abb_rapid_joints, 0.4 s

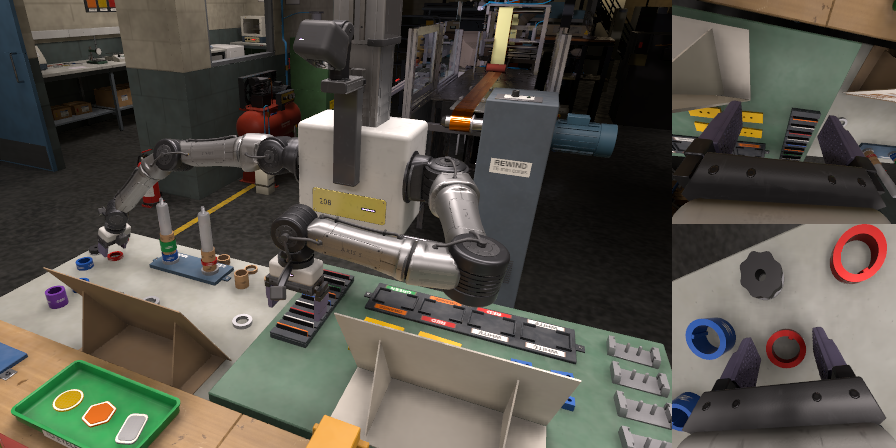R joints 12 87 -85 47 127 -23 -131, 112 -913 40, -4 -42 -91, -99 11 -1, 65. L joints 87 25 -83 111 89 -96 86, 446 44 309, 0 0 -100, 0 -100 0, 94. Torso joints 388. Base. Camera 1111 425 865, -82 -37 -44, -42 91 2
T_ROB_R: MoveAbsJ [12.3,86.8,-85.1,46.7,126.8,-22.5,-130.6], vmax, fine, tool0;
T_ROB_R: g_MoveTo 65.3;
T_ROB_L: MoveAbsJ [86.6,25.1,-83.4,111.2,89.0,-95.9,85.9], vmax, fine, tool0;
T_ROB_L: g_MoveTo 94.0;
Set_torso [388.1];
Set_base [0.0,0.0,0.0];

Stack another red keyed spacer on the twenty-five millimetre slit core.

T_ROB_R: MoveAbsJ [11.1,82.9,-84.1,41.2,130.1,-23.1,-134.4], vmax, fine, tool0;
Set_base [0.1,0.0,0.0];
